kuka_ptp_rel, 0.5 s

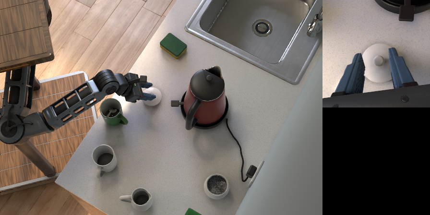R joints 118 74 -89 135 -112 64 17, 651 -298 58, 64 1 -77, 1 -100 -1, 40. Torso joints 307. Camera 562 -1035 1777, 6 36 -93, 97 -25 -3

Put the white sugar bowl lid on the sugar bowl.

PTP_REL {A1 -0.61, A2 -1.41, A3 -2.17, A4 -1.44, A5 -2.42, A6 -0.71, A7 -0.68}
